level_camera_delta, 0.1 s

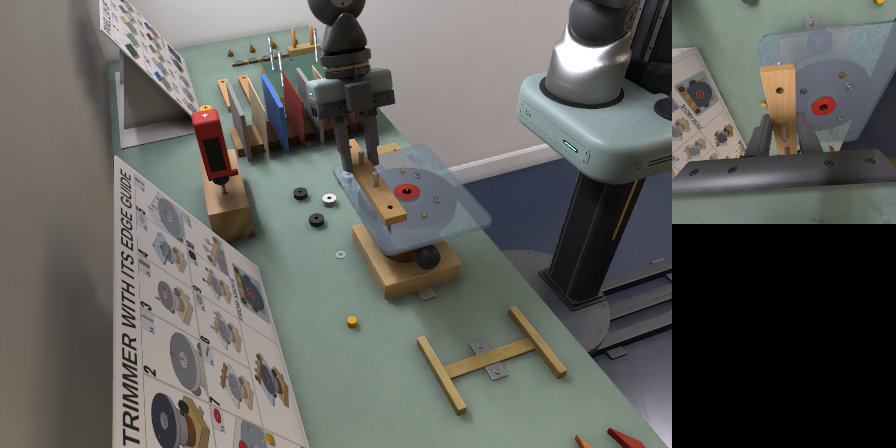R 14 443 648, 11 94 -33, 95 0 33, 29. Base. Camera 641, -3 66 75, 100 5 0

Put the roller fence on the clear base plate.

R500507504500500500471 B500500500
